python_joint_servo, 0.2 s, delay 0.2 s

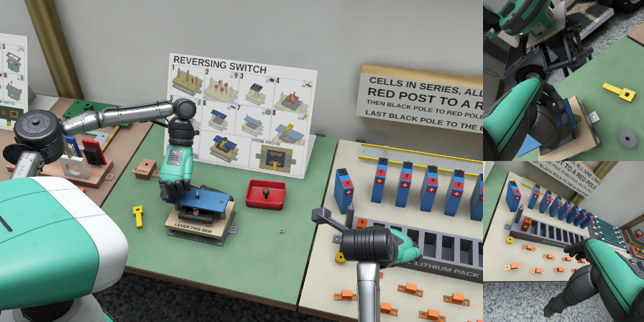R joints 74 65 -39 109 -113 89 -147, 535 -308 1069, 0 0 -100, 100 0 0, 96, tips 15 -12 123, 21 106 124, 4 106 125, -13 107 122, -28 104 102. L joints 109 46 -105 78 131 -103 -119, 473 231 948, 0 0 -100, 88 48 0, 0, tips 19 -35 107, 19 -55 109, 7 -45 63, -10 -43 56, -22 -42 51. Torso joints 224. Base. Camera -41 -550 1926, 50 52 -69, 68 -73 -5
right.servo_j([1.285, 1.138, -0.682, 1.898, -1.977, 1.558, -2.568])
right.gripper.move(0.096)
right.move_thumb(0.015, -0.012, 0.123)
right.move_index(0.021, 0.106, 0.124)
right.move_middle(0.004, 0.106, 0.125)
right.move_ring(-0.013, 0.107, 0.122)
right.move_little(-0.028, 0.104, 0.102)
left.servo_j([1.897, 0.795, -1.832, 1.353, 2.283, -1.796, -2.074])
left.gripper.move(0.000)
left.move_thumb(0.019, -0.035, 0.107)
left.move_index(0.019, -0.055, 0.109)
left.move_middle(0.007, -0.045, 0.063)
left.move_ring(-0.010, -0.043, 0.056)
left.move_little(-0.022, -0.042, 0.051)
torso.move(0.224)
base.move(0.000, 0.000, 0.000)

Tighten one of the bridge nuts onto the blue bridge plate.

left.servo_j([1.898, 0.794, -1.831, 1.352, 2.283, -1.799, -2.075])
left.gripper.move(0.004)
left.move_thumb(0.019, -0.032, 0.107)
left.move_index(0.019, -0.058, 0.109)
